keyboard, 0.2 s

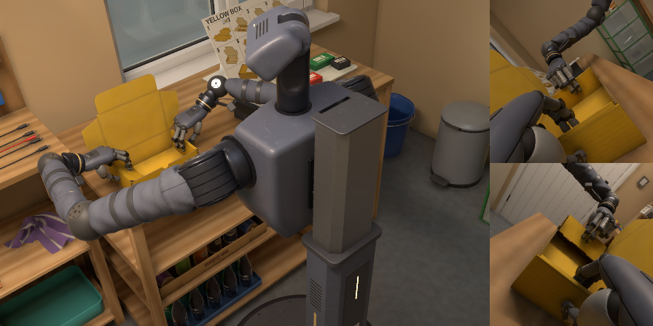R -259 1024 1411, -26 95 -18, -72 -31 -62, 4, tips 17 41 120, 22 60 124, 6 60 123, -11 44 57, -22 42 51. L -440 1007 1270, 37 88 31, -68 48 -55, 31, tips 15 -26 124, 23 -71 125, 6 -72 124, -10 -40 63, -21 -40 57. Base. Camera 1064, -4 62 79, 100 6 0

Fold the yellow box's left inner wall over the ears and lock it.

R> x4 L> a1 f2 s1 k1 j2 x5 thumb 0 -1 0 index 0 1 0 middle 0 1 0
